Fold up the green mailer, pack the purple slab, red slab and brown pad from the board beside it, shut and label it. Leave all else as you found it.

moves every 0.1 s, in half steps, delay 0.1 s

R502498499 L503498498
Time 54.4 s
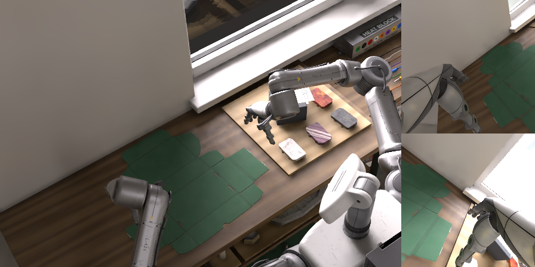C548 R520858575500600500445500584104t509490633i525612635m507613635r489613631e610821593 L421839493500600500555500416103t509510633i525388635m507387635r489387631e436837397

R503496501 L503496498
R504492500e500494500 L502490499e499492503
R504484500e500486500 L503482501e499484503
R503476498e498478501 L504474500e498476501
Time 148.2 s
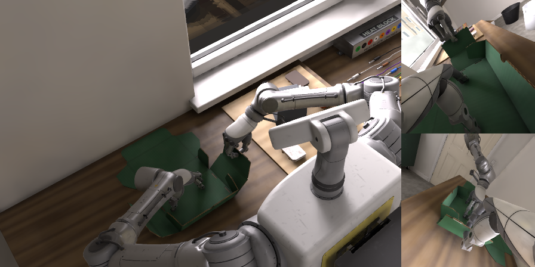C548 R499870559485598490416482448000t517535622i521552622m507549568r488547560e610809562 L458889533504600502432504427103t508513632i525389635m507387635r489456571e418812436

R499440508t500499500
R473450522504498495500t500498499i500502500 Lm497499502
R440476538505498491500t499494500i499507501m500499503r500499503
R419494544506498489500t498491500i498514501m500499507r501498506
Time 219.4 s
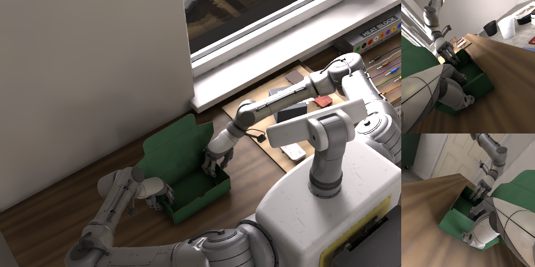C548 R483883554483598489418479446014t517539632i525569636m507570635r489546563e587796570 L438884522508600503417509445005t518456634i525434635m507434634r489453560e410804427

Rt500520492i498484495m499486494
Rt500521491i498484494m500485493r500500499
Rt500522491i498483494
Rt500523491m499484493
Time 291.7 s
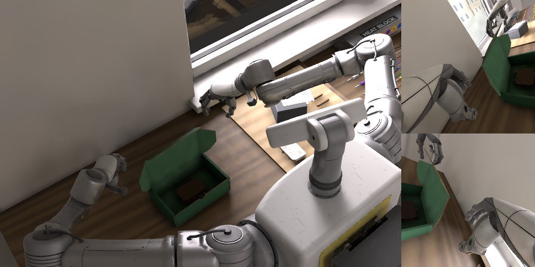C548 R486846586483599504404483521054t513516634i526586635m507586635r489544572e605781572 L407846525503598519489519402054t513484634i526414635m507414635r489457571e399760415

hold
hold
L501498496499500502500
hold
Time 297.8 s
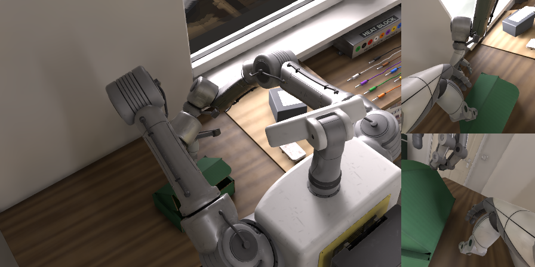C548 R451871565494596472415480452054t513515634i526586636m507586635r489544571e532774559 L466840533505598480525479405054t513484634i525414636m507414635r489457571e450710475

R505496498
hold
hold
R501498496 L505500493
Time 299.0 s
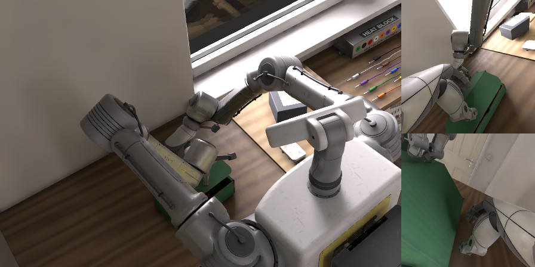C548 R451880554494596472416480450054t513515634i526586636m507586635r489544571e537781560 L474848524501600495528495404054t513484634i525414636m507414635r489457571e430732471

R515498482e514506507 L503526492521500505500e452594479
R512496483e513506507 L500524494527500507500e453602477
R508496490e506508502 L496522499525500507500e463592479
L492522506521500505500e475578481
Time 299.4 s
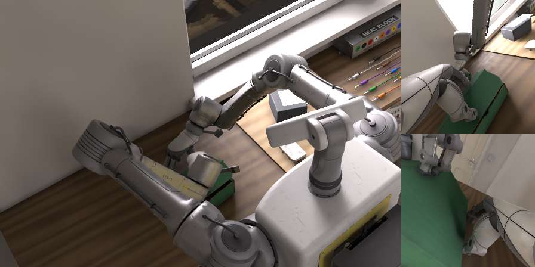C548 R454880551494596472416480449055t513515634i525586636m507586635r489544571e540781562 L474853524497599510528511405056t513486634i525414636m507414635r489457571e421751467

L488522511513500505500e481560483
L487522512508500503500t501497500e484548484
L486518516500500500500t501496500e491524490
L486518516t501495500i500501500e500510500
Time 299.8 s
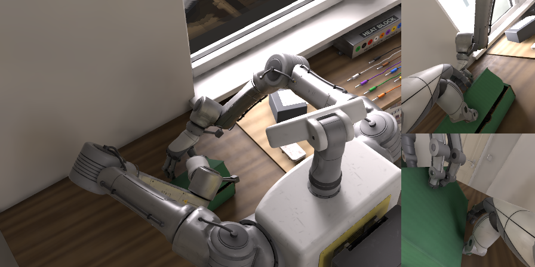C548 R454880551494596472416479449055t513515634i525586636m507586635r489544571e540781562 L472858527495598518528518406058t512488634i525413636m507414635r489457571e418760464

Ri501500500 L491524507508502503500t501494500e497532497
Rt500501501 L502530494520502505500t501493500e490576481
L508532484525500507500e485600469
L511530481525500507500t501492499e494592475
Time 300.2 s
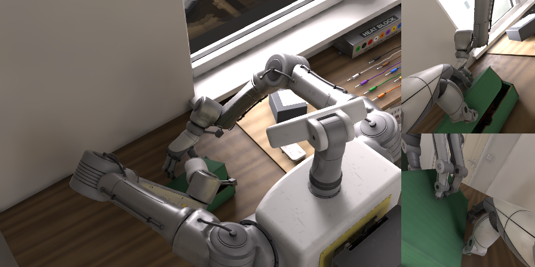C548 R454880551494596472416479449055t513515634i526586636m507586635r489544571e540781562 L471863528493597524527525407057t512488634i525414636m507414635r489457571e416771461

Rt500501500 L512528485
L510526489504500501500t501493499
L508516494t501493500i500503499
Rt500501499 Li501504499
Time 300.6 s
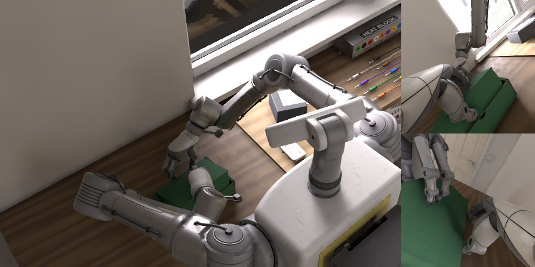C548 R454880551494596472416480449054t513515635i526586636m507586635r489544571e540781562 L473868525490594532527534410056t513485634i525411636m506413635r489457571e417780459

L503502499498502499500
Li500505500
hold
L503502499496502499500m501502501
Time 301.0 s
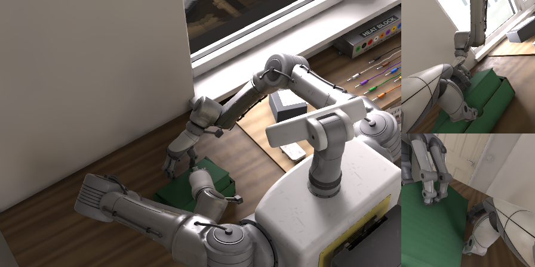C548 R454880551494596472416480449054t513516634i526586636m507586635r489544571e540781562 L473868525491594532527534410056t513484634i526412635m506413635r489457571e417780459

L503504497482502496500i500506500
L504506495469502491500e503454516
Ri501500499 L506510494465502490500m500503500
L508512494465500490500t500497500i499505500
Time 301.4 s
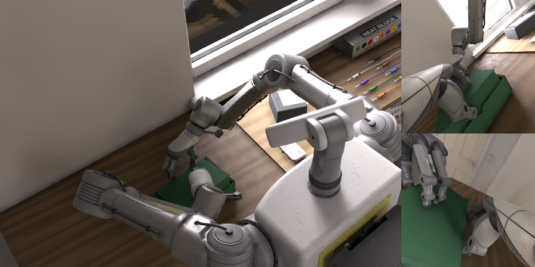C548 R454880551494596471416479449054t513516634i526586635m507586635r489544571e540781562 L473869524495598519528520406052t513482634i526414635m507413636r489457571e417774461

L506516496471500492500t500499500
L505514498479500495500t500503500m500503499e514474522
Rt500499500 L503514497486502497500t499504500i500499500
Ri500500501 L503512497492500497500t499504500i500496500
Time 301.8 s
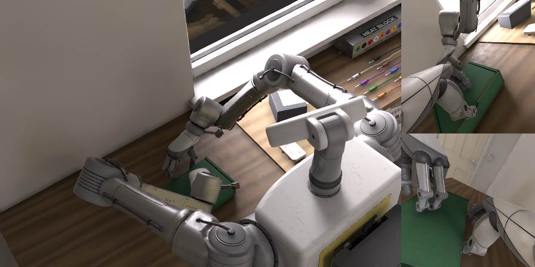C548 R454880551494596471416480449054t513516634i526586635m507586635r489544571e540781562 L474872523500600501528501404048t513481634i525418635m507415635r489457571e419768465

Ri499500501 L501510496496500499500m500501500
Li501495500
Lt500501500i501495501m500501501
Li501494501
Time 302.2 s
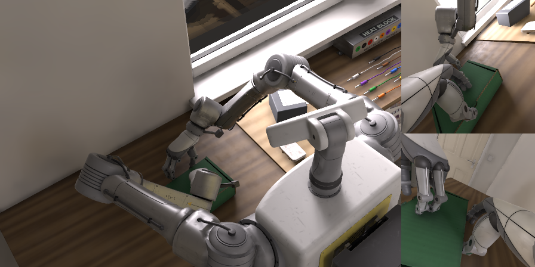C548 R454880550494596471416479449054t513515634i525586635m507586635r489544571e540781562 L475872523500600500528500404052t513484634i525417635m507414635r489457571e419768465

hold
Rt500500501 Li501493501m500500501
R503494503t500502501i500498500m500498500 L501508498t500498500i501499501m500501501
R504472525500502500500t501505500i500495500m500495500e504492506 L501500498t501495500i500504500m500504500
R508444549t501508500i500492500m500492500e514480514 L501490498t501495500i500505500m500504500
R524426557500502500500t502510500i500490500m500490500 L503482499t501495500i500506500m500505500
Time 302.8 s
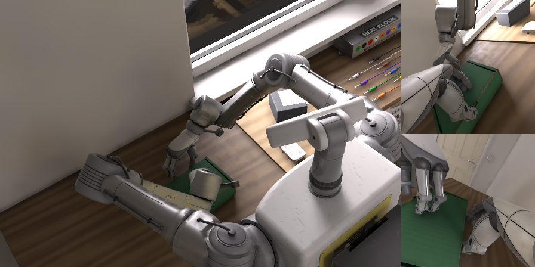C548 R454876554494596472416480450048t513518634i525583636m507583635r489544571e542779564 L474872523500600499528499404048t513481634i525418635m507416635r489457571e419768465

R542420551500502500500t501504500i500495500m500495500 L501470498t501496500i500505500m500504500
R559422544t501504500i500496500m500496500 L491444488t501496500i500505500m500504500
R568430543502504501500t500502499 L478420479t501497500i500505500m500504500e482424472
R579446541501508503500t500508498i500495499m500496499r500500498 L460420469506500502500t501497500i500505500m500504500e467430448
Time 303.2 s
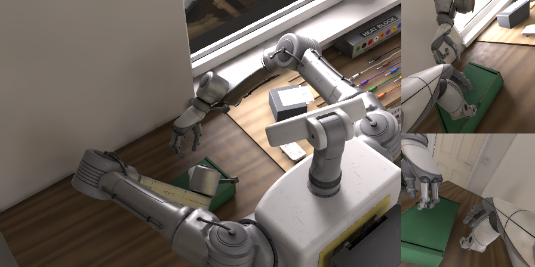C548 R463861565493596472415479451033t514526634i525575636m507575635r489544571e554765571 L473864521500600499528499404036t514476634i525426635m507422635r489457571e417758462

R589462538501510504500t500501500i500499500m500499500r500500501 L442434460513500505500t501497500i500505500m500504500e452458419
R596476534502510505500t500502500i500498500m500498500r500499500 L426456453520502505500t501496500i500505500m500504500e447484399
R599486531502512505500t500498501i500502500m500501500r500500501 L417474447523502506500i500505500m500504500e444510381
R600490529502514507500m500501500 L413482446525502507500t501496500i500505500m500504500e446538358
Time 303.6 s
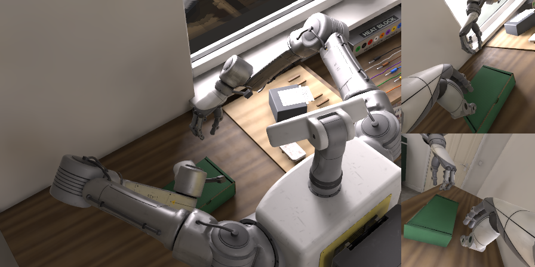C548 R482854574487596475413477457027t515529634i525572635m507572635r489543571e576758575 L460851514497600509527510404027t515472634i525432636m507427635r489457571e406753442

R602490530502514507500 L413484446525502507500i500505500m500504500
R602492530502514505500 L412484448525502507500t501496500i500505500m500504500
R602490530504514506500 L410484447527500507500i500506500m500504501e483516362
R602492530504514508500 L410486447527500507500t501496500i500506499m500504500e493508370
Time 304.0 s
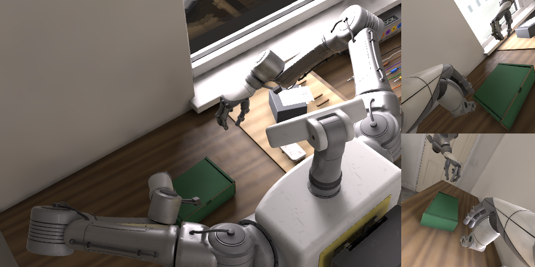C548 R503852580480596479410474466030t515528634i525574635m507574635r489544571e599756575 L442847504493596527525528407017t515468634i525438636m507432635r489457571e399758412

R602490530502514507500 L412486448525502507500t501496500i500506499m500505500e503506378
R602492530502516505500 L412486448525502507500i500504500m500505500e511508385
R601492531504516506500 L418488450523502506500t501497500m500505500e513500403
R602492530504514508500 L446494466516502503500t501496500m500505500
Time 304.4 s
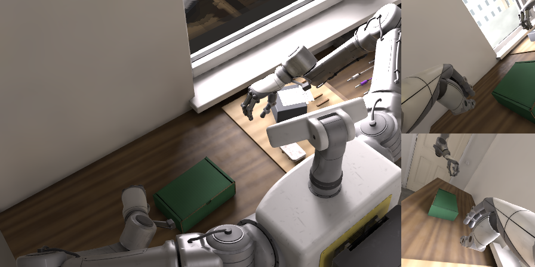C548 R524850587473595484408470476030t515528634i525574635m507574635r489544571e620755570 L424844495488589545522546414007t516464634i526444635m507438636r489457571e401758387

R601490531502514507500 L479498486m500505500
R601492531502514507500 Lt501496501m500505500
R601492531502514507500 Lt501496501m500504500
R600492529504514506500e549490470 Lt501496500
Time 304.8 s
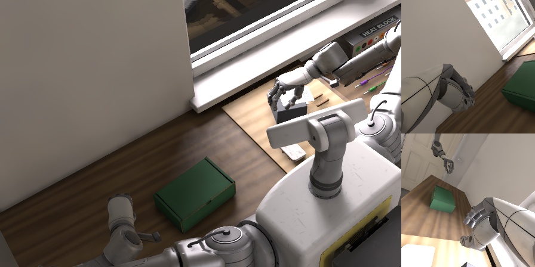C548 R545848594467594489407465485030t515528634i525574635m507574635r489544571e635753562 L419843492488586549521550416000t517460635i526445636m507444636r489457571e401758385

R601490527504514506500e545484469 Li500501500
R601490527504514506500 Lt501494498i499503499m500503499r500500499
R600492529504514508500 Lt501490497i499505498m500505498r500500497
R599492531502516507500 Lt501486495i498507497m499506496r500500497
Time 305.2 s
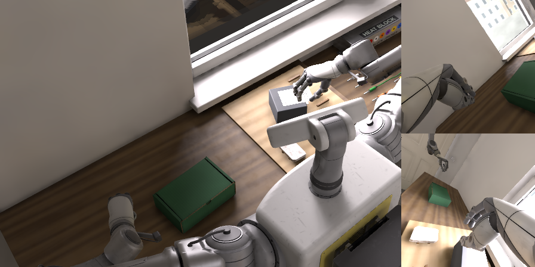C548 R566846601461592496408461494030t515528634i525574635m507574635r489544571e644751555 L419843492488586549521550416000t517456634i525446635m507446635r489456571e401758385

R594492529502514505500 Lt500495498i499503499m499502499r500500497
R560494517503508503500 Lt500498499i499502499m500500499r500500497
Lt500498499r500500497
Lt500497499r500499498
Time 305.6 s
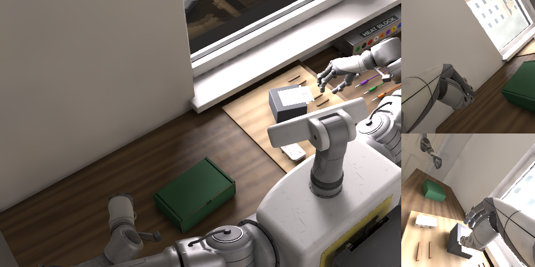C548 R581845606457590501410457500030t515528634i525574635m507574635r489544571e648750552 L419843492488586549521550416000t517456634i525446635m507447634r489456566e401758385

R497498497 Lm500501500
Lt500497499
Lt500497499
hold
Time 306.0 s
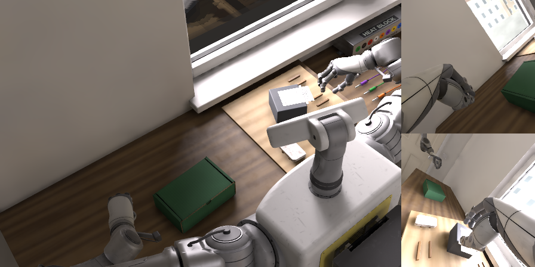C548 R581845606458591501409458500030t515528634i525574635m507574635r489544571e648750552 L419843492488587549521550416000t517456634i525445635m507447635r489456565e401758385

R497500497
R497500497
hold
hold
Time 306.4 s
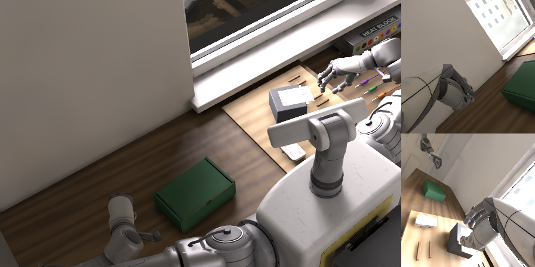C548 R581845606458591501409458500030t515528634i525574635m507574635r489544571e648750552 L419843492488587549521550416000t517456634i525445635m507447635r489456565e401758385

B500499501
B498492505
B496479514
B493464524
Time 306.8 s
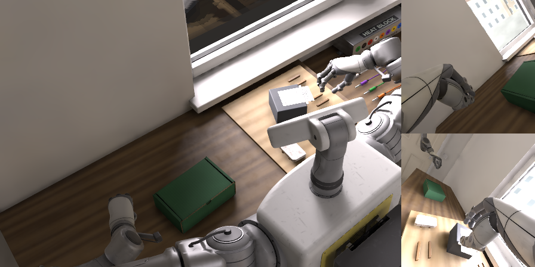C548 R580845607458591500409458498030t515528634i525574635m507574635r489544571e649750555 L420844491488586549523550417000t517456634i525445635m507447635r489456565e405758384

B492452532
B490445536
B490443538
B491446536
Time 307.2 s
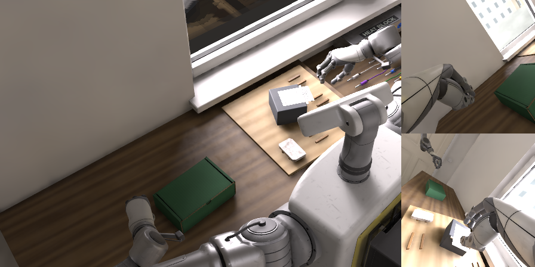C548 R582846621458591495410458489030t515528634i525574635m507574635r489544571e655750575 L435843489482586547531550419000t517456634i525445635m507447635r489456565e429758380

B492454531
B494465524
B496480514
hold
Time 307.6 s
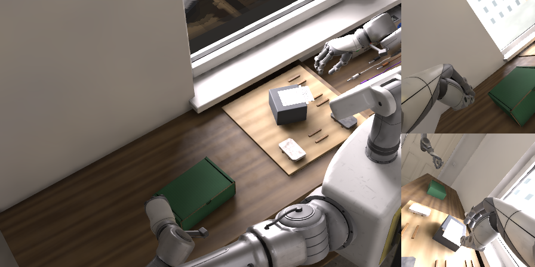C548 R581846631458591492411458483030t515528634i525574635m507574635r489544571e657750590 L444843488479587545536550421000t517456634i525445635m507447635r489456565e447758379

hold
hold
hold
hold
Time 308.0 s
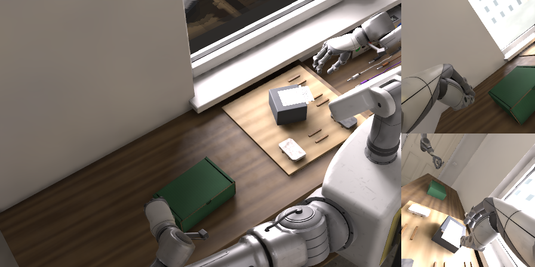C548 R580845629459591493411458483030t515528634i525574635m507574635r489544571e657750590 L443843487479586546537550422000t517456634i525445635m507447635r489456565e446758379

hold
hold
hold
hold
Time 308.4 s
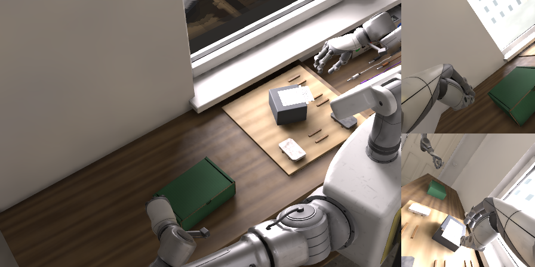C548 R581845630458591492411458483030t515528634i525574635m507574635r489544571e657750590 L444843488479587546537550422000t517456634i525445635m507447635r489456565e446758379

Rt500499500i500501501
Rt498492502i499510503m499491494
Rt497481502i497519502m498480478
Rt495469500i495528500m499477462
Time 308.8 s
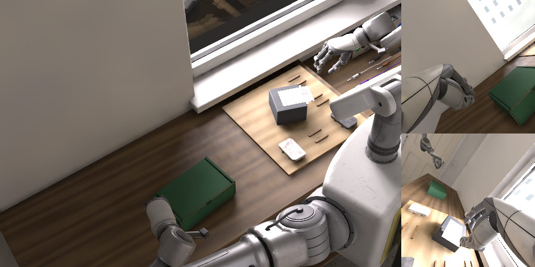C548 R581845630458591493411458483038t513519636i524584638m505563626r489544571e657750590 L444843488479586546537550422000t517456634i525445635m507447635r489456565e446758379

Rt496474498i494524498m501484457
Rt497483497i494514497m501495473
Rt499491497i496508497m501498488
Rt499495499m501500494
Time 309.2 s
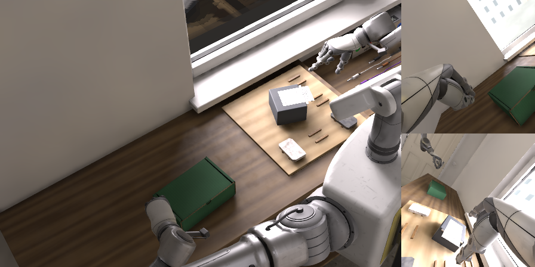C548 R581845630458591493411458483068t509493634i517606636m506547585r489544571e657750590 L444843488479586546537550422000t517456634i525445635m507447635r489456565e446758379

hold
R504508498499500506500t501506501i500501500m500500497
R509530501495500520500t502510501i500497500
R514548504493498531500t502512501i500494500
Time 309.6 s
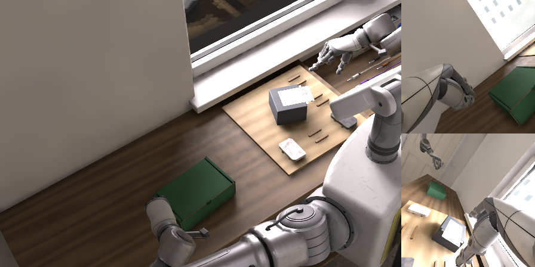C548 R581848630453588491414452484064t510496634i516606636m507547580r489544571e656753591 L444843487479586546537550422000t517456634i525445635m507447635r489456565e446758379

R515556506493498535500t502510500i500491499
R512556507494500538500t502510500i500491499
R510558503492500537500t502510500i500491500
R495562497493500535500t502510500i500491500
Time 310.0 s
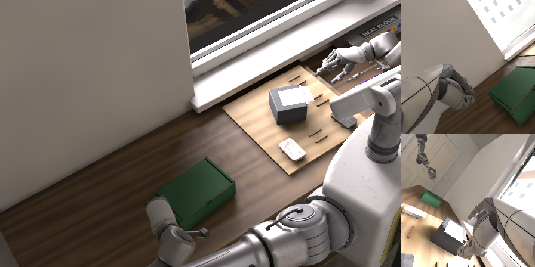C548 R583859632432572486430430486045t512509634i517594635m507547580r489544571e649773595 L444843488479587546537550422000t517456634i525445635m507447635r489456565e446758379

R468566491494500534500t502510500i500490500
R454558487497500526500t502510500i500489500e446606494
R458532489499502513500t502508500i500489500e462556498
R468508491500502504500t501507500i500489500
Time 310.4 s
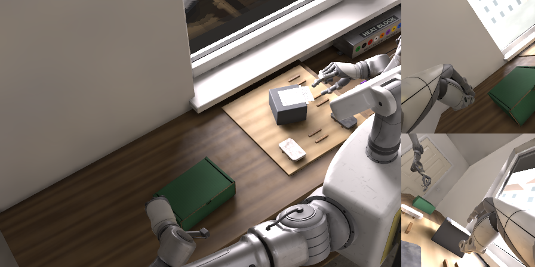C548 R576870630420557484444418489026t514521634i517580636m507547580r489544571e639793594 L444843488479587545537550422000t517456634i525445635m507447635r489456565e446758379

R475498492t501507500i500495500
R475498492t501507500i500494500
R475500492t500501499i500495499
R478500494t500499500i500498500
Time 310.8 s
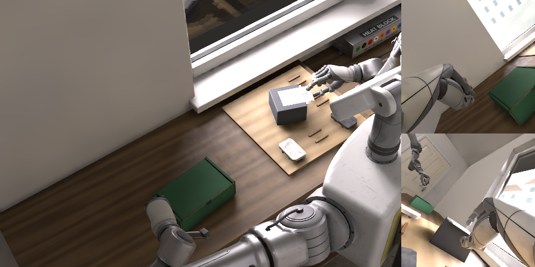C548 R570870629419557484444418489015t515528634i517572635m507547580r489544571e638793595 L444843487479586546536550422000t517456634i525445635m507447635r489456565e447758379

Rt500501500i499499500
R498498496t500504500i500496499
Rt500500501i500499500
Rt500499500
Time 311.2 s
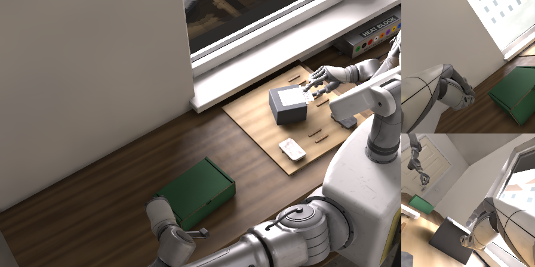C548 R569870628420557484444418489014t515529634i517570635m507547580r489544571e637793595 L444843488479586546537550422000t517456634i525445635m507447635r489456565e446758379

Rt500502500i499499500
Rt501506500i500495500
Rt501505500
Rt501504500i501496500
Rt501504500i501495500
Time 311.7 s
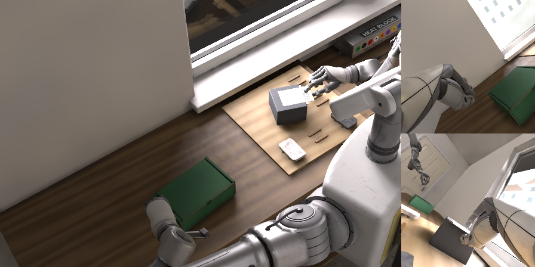C548 R569870629420557484444418489007t516533634i517566635m507547580r489544571e637793595 L444843488479586546537550422000t517456634i525445635m507447635r489456565e446758379

Ri500495500
Rt501504500i500495500
Rt500504500i500495500
Rt501504500i501495500
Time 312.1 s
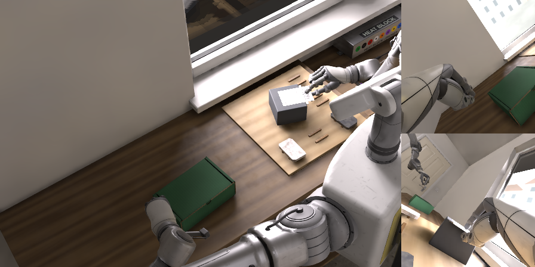C548 R569870629420557484444418489000t516538634i517561636m507547580r489544571e637793595 L444843488479586546537550422000t517456634i525445635m507447635r489456565e446758379

Rt501504500i501495500
Rt501505500i500499500
Rt501505500
Rt500502499i500497499
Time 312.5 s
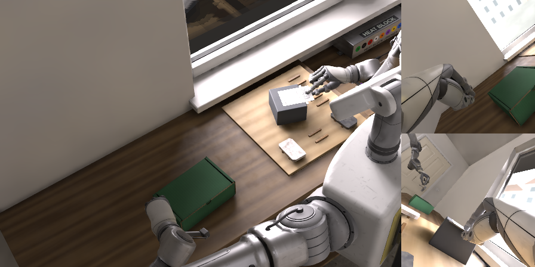C548 R569870629419557484444418489000t517539635i518558636m507547580r489544571e638793595 L444843488479586546536550422000t517456634i525445635m507447635r489456565e446758379

Rt501508497i501492497m500500499r500500499
Rt501514495i502487495m500500497r500500497
Rt502518494i503485495m500500496
Rt502518494r500500497
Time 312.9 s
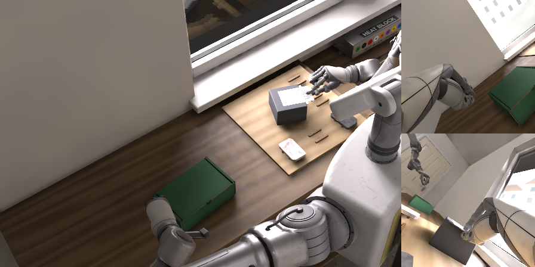C548 R569870629419557484444418489000t517539635i518555635m507547578r489544569e637793595 L444843487479586546537550422000t517456634i525445635m507447635r489456565e447758379

Rt502518494m500500497r500500497
Rt501515495i501485494m500500497r500500497
Rt501514495i501484494m500500497r500500497
Rt502514495m500500497r500501497
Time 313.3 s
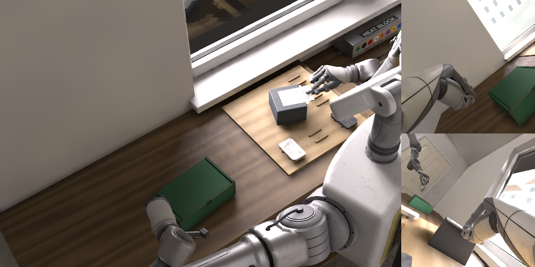C548 R569870629419557484444418489000t517542634i518556636m507547574r489544566e637793595 L444843488479586546537550422000t517456634i525445635m507447635r489456565e446758379

R499496497t502514495m500500497r500501497
R501488498t502515495m500500497r500501497
R501482498t501515495m500500497r500501498
R503478499t501514495m500501498r500501498
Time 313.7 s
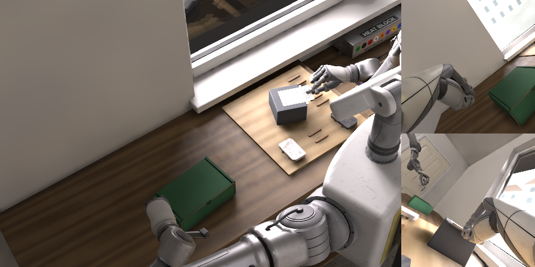C548 R569869629419557484444418489000t517543634i518555636m507547570r489545562e638791595 L444843488479586546537550422000t517456634i525445635m507447635r489456565e446758379

R505466499t501513495m500501498r500502499
R507442500t501513495m500501499
R509424501t501513496m500501499e525432505
R507416500t501513496i502487495e523428504
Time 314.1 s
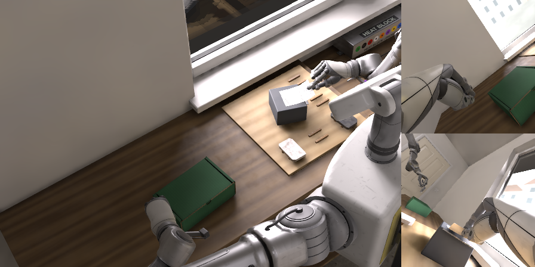C548 R569860629419557484444418489000t517543634i519554635m507548568r489547560e643781596 L444843488479586546536550422000t517456634i525445635m507447635r489456565e446758379

R505418499500498500500t501513495
R505420499t501513495
R505434499t502513495
R504462498
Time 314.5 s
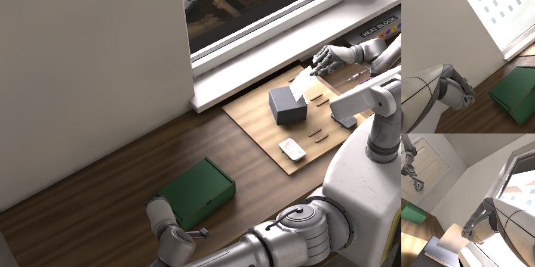C548 R570843629420558484444418489000t517543634i519554635m507549568r489547560e649767595 L444843488479586546537550422000t517456634i525445635m507447635r489456565e446758379

hold
hold
hold
hold
